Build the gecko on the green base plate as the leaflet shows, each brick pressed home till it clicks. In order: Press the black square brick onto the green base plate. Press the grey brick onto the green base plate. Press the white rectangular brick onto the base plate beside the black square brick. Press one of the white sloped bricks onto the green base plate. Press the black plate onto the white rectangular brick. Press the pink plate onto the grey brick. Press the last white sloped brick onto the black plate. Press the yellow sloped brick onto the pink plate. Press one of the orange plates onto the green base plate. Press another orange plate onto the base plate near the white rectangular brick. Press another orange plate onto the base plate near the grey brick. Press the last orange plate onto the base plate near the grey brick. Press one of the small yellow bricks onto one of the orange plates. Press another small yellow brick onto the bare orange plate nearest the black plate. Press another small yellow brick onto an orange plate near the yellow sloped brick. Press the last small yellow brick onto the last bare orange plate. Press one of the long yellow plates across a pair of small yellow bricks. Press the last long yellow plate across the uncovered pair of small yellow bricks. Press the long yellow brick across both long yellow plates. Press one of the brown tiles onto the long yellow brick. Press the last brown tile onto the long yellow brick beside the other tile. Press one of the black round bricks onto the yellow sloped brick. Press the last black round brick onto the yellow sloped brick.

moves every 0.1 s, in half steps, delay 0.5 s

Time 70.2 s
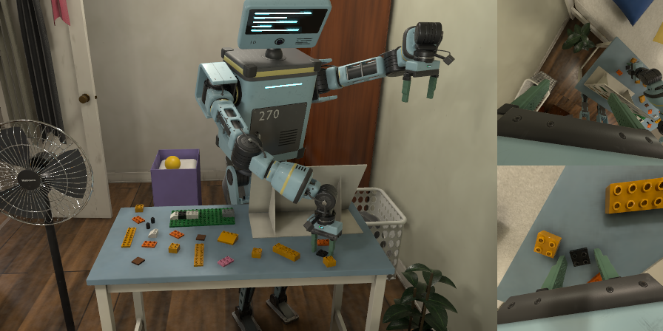C522 R562708556501600500418501557052e496624585 L643583604499600499412499453110e645562673

hold
R500472500e493480486
R494446501e475466472
R461446500
R425468505
R405482507
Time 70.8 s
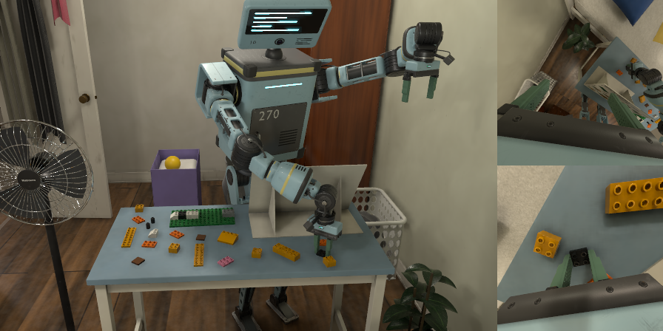C522 R562708556501600500418501557031e496624585 L643583604499600499412499453110e645562673

R396488507
R394490508
R394490508
R394492508e400480499
R394494508e403476506
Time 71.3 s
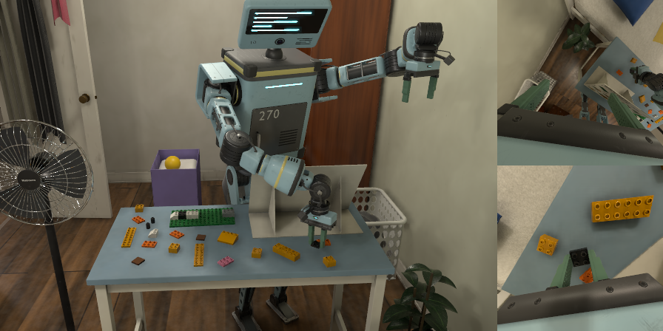C522 R552697556501600499418502557031e478618577 L644583604499600499412499453110e645562673

R396492511
R398492511
R395496513
R395496515
R396494517
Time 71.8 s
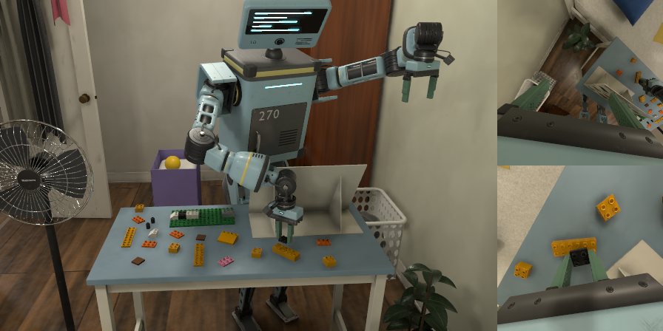C522 R524695558501600499418502557031e449613576 L643583604499600499412499453110e645562673

R396496517
R396498517
R396498517
R398496519
R398498519
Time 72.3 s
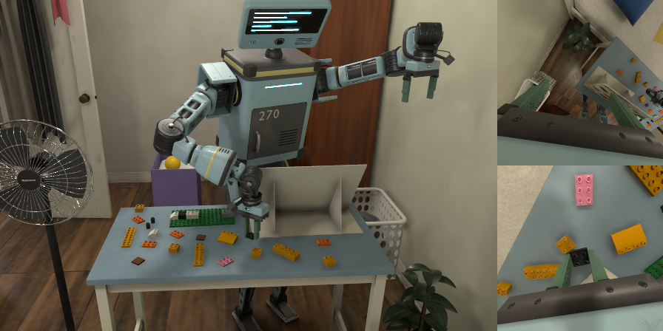C522 R498693561501600499418502557031e429609582 L643583604499600499412499453110e645562673

R398498517
R400498518
R413496516
R430500514
R456510507
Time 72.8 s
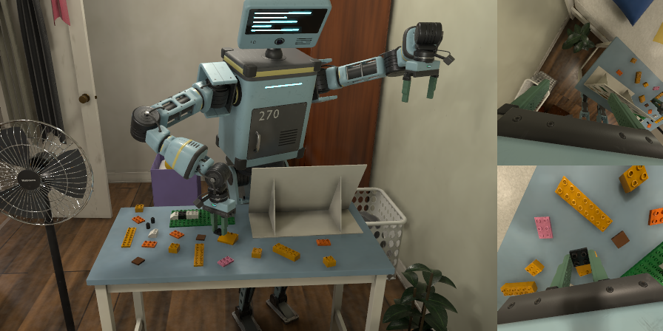C522 R470692566501600499418501557031e408601595 L643583604499600499412499453110e645562673

R481520502
R496516501
hold
hold
hold
